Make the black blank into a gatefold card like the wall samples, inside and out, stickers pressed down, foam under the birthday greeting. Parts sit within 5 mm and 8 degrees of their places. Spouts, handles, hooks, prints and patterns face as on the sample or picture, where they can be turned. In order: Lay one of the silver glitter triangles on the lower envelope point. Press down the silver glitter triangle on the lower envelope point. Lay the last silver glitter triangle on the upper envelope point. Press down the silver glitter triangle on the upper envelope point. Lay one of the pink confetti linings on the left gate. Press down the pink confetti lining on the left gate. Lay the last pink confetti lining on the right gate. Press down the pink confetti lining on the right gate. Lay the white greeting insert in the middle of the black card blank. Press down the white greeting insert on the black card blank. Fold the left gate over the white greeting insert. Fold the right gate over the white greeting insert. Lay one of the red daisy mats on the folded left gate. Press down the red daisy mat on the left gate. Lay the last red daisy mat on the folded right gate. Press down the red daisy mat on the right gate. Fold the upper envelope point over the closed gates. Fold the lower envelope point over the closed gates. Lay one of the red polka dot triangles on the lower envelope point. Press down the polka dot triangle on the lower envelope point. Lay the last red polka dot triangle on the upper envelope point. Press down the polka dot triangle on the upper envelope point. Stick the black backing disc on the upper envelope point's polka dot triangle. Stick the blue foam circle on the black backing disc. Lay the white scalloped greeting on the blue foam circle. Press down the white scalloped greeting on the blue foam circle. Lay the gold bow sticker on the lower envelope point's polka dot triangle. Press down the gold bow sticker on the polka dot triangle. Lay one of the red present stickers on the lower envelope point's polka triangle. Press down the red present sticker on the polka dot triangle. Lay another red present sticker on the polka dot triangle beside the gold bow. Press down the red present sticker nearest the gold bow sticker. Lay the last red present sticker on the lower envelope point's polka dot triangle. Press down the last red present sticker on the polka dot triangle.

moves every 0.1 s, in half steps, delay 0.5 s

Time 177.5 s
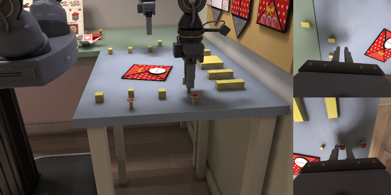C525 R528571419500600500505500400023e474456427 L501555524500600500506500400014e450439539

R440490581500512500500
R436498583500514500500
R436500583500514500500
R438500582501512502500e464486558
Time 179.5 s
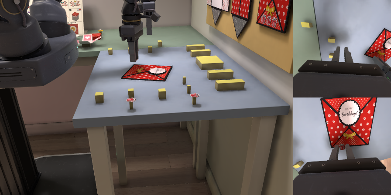C525 R487569478500600500474500403023e446444466 L501555524500600500506500400014e450439539

R499522498
R499528498
R499522498
R499512498500500500510
R499506498500500500506
hold
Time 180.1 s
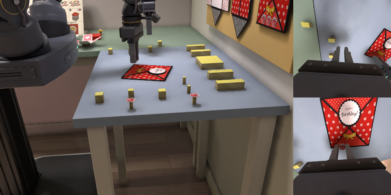C525 R487570478500600500474500403023e447445466 L501555524500600500506500400014e450439539

R497498499
hold
hold
hold
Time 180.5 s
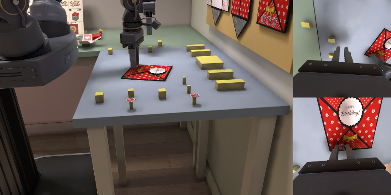C525 R487575477500600500475500403023e450448467 L501555524500600500506500400014e450439539

hold
R497494499
R497490499500500500478
hold
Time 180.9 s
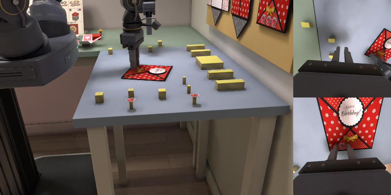C525 R487575477500600500474500403029e450448468 L501555524500600500506500400014e450439539

hold
hold
hold
R497508499
R497514499
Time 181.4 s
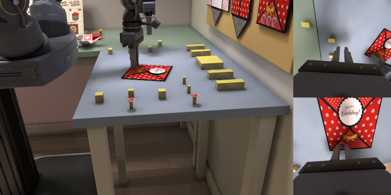C525 R487574477500600500474500403008e449447467 L501555524500600500506500400014e450439539

R500510500
R500506500
hold
hold
R500500500
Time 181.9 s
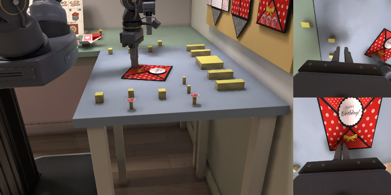C525 R487575477500600500474500403004e449448468 L501555524500600500506500400014e450439539

R499490498
R499462494
R498436483502498499531
R499436453502496499500
R499452422500492500500
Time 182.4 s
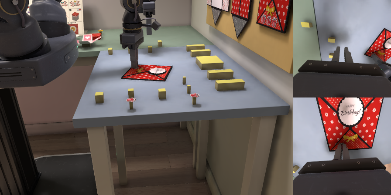C525 R487575478499600500474500403004e450448468 L501555524500600500506500400014e450439539

R502474401500488500500
R502490392500488500500
R502498392497488499500e517488440
R500500393497488499500e514490439
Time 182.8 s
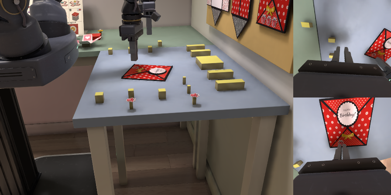C525 R487566475500600501476501403004e446443464 L501555525500600500506500400014e450439539

R498500394500488500500e517492431
R501498394500488500500
R502498392500488500500
R502500392500488500500
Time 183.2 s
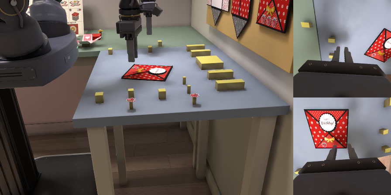C525 R487561453500600501483501401035e447436449 L501555524500600500506500400014e450439539

R501500394497488499500
R501500394497488499500
R501510403500490500500
R501522421500492500500
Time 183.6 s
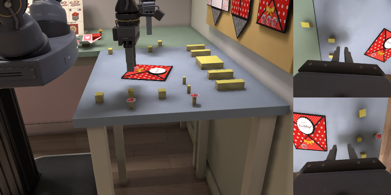C525 R487561430500600501493501400035e449434433 L501555524500600500506500400014e450439539

R500536451
R498542487
R498532501
R499516503
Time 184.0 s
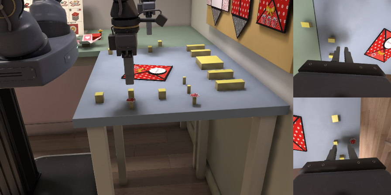C525 R487562406500600500502500400035e450434417 L501555524500600500506500400014e450439539

hold
R498500501
R498500501500498500500
hold
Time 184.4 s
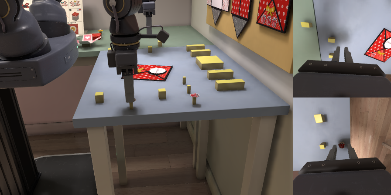C525 R487570398500600500505500400035e456439409 L501555524500600500506500400014e450439539

hold
hold
hold
R498498501
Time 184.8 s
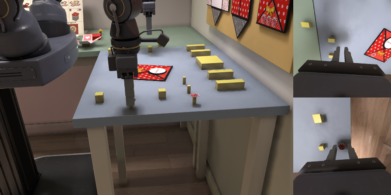C525 R487571398500600500505500400035e458441409 L501555524500600500506500400014e450439539

hold
R498498501
hold
hold
R498498501500500500484
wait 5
R498498501
R498494501
R498480501
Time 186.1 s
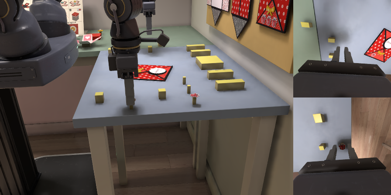C525 R487571398500600500506500400035e458441409 L501555524500600500506500400014e450439539

R496462502
R496458524500504500500
R495470561500508500500
R495484588500510500500
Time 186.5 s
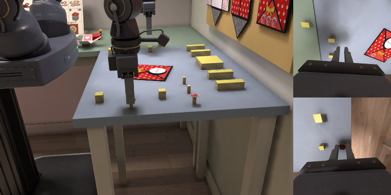C525 R487571398500600500506500400023e458441409 L501555524500600500506500400014e450439539

R495492601500512500500
R492496605500514500500
R493498606500514500500e494500581
R493500606500514500500
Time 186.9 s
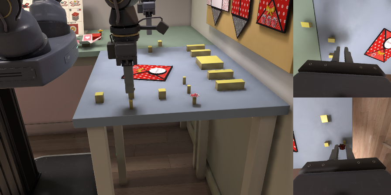C525 R487564402500600500504500400023e452436411 L501555524500600500506500400014e450439539

R493500602502512499500
R494498604502512499500
R494498604500514500500
R493500602500512500500
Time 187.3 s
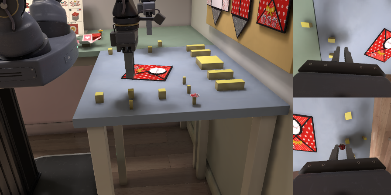C525 R487562424500600500494500400023e451434425 L501555524500600500506500400014e450439539

R494500604502512499500
R495508588502512499500
R496526564502508499500
R496532538503504501500
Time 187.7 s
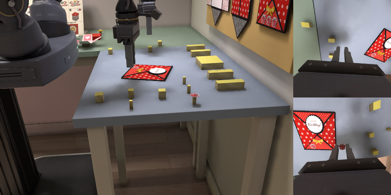C525 R486563447500600499484499401023e448435442 L501555524500600500506500400014e450439539

R497522513
R498510501
hold
hold
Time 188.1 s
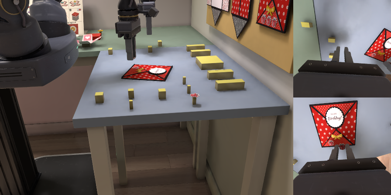C525 R485564468500600499475500403023e444438458 L501555524500600500506500400014e450439539

hold
hold
hold
R498500496
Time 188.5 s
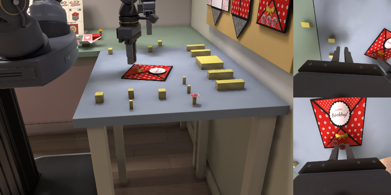C525 R485569471500600500474500403023e447442462 L501555524500600500506500400014e450439539

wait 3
R499504498
R499510498
R499520498
R499528498499500498500
R499524498
R499512498500500500510
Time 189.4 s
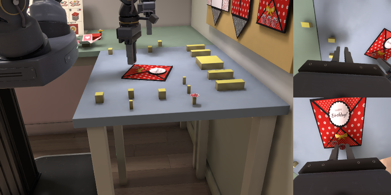C525 R485569471500600500474500403023e447442461 L501555524500600500506500400014e450439539

R497504499500500500506
hold
hold
hold
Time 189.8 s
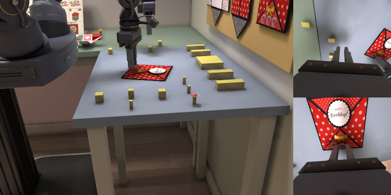C525 R485573470500600500474500403023e450445463 L501555524500600500506500400014e450439539

hold
R499494498
R498492501500500500478
R498494501
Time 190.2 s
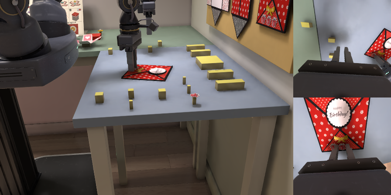C525 R485575471500600500474500403029e451446464 L501555524500600500506500400014e450439539

hold
hold
R497500499
R497508499
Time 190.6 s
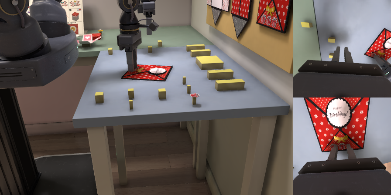C525 R485575470500600500474500403029e450446463 L501555524500600500506500400014e450439539

R497514499
R499510498
hold
hold
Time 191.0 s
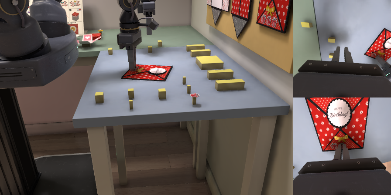C525 R485574471500600500474500403004e450446463 L501555524500600500506500400014e450439539

R499500498
R499488498
R502460495
R506436486500498500531
R524438459500496500500e483468462
